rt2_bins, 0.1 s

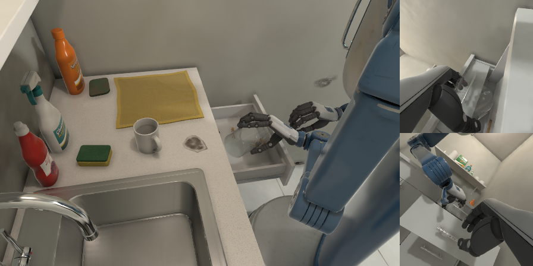R 252 -260 88, 57 56 -60, 43 42 80, 30, tips 21 41 177, 30 92 178, 6 92 178, -18 93 173, -39 95 156. L 395 -13 153, 68 51 -52, -70 26 -66, 107, tips 21 -3 177, 29 -132 178, 6 -131 178, -17 -127 172, -39 -127 155. Camera 138 781 989, 37 -59 -71, -83 -56 3

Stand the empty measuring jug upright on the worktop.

0 128 128 128 128 128 128 198 128 128 128 128 128 128 128 128 128 128 128 128 128 128 128 133 125 128 114 129 130 83 128 128 128 128 128 128 128 128 128 128 128 128 128 128 128
